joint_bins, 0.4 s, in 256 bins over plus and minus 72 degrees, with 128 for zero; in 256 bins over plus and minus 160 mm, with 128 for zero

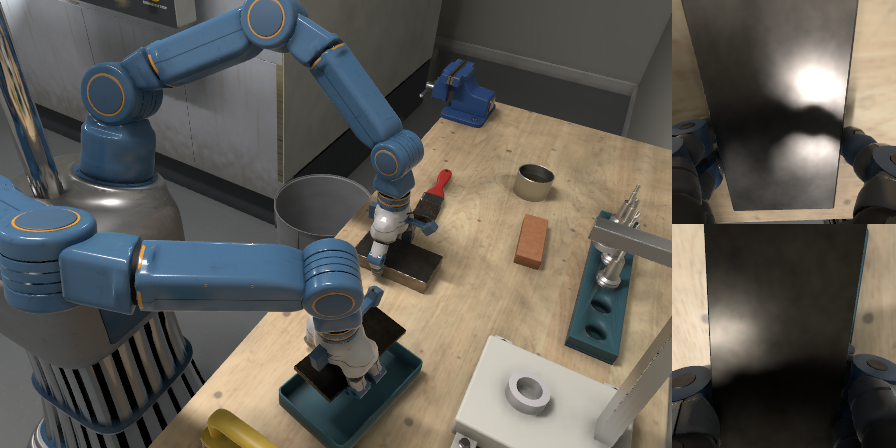R joints 10 75 56 52 115 -77 -132, 638 -31 978, 5 20 -98, 97 -23 0, 30, tips 0 -31 113, 15 24 116, -15 19 115. L joints 15 49 6 79 -32 49 99, 573 282 931, 6 0 -100, 0 -100 0, 84, tips 0 50 116, 15 -56 117, -15 -56 117. Torso joints 221. Camera 811 -446 1613, -34 69 -64, 87 49 6

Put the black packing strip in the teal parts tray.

128 129 128 127 128 128 127 34 128 128 128 128 128 128 128 128 128 128 128 128 128 128 128 128 153 128 128 128 129 128 129 127 128 129 128
